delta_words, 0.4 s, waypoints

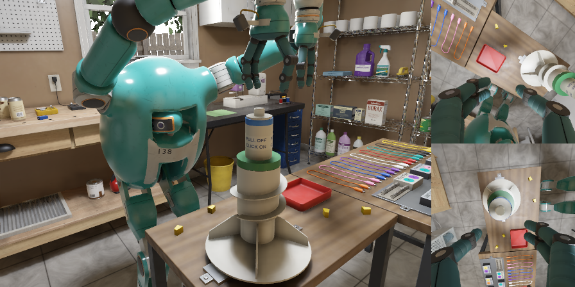R 108 57 611, 0 100 1, -57 -1 82, 72, tips 0 -45 146, 12 44 147, -12 44 147. L 235 71 791, 0 100 1, -43 0 -90, 42, tips 0 30 145, 12 -29 146, -12 -29 146. Base. Camera 459, -1 29 96, 100 3 0

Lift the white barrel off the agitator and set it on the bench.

R up 1 away 2 tipaway 0 open 1i500500500m500500500 L away 2 tipaway 0 open 1t500500500i500500500m500500500 B511484493
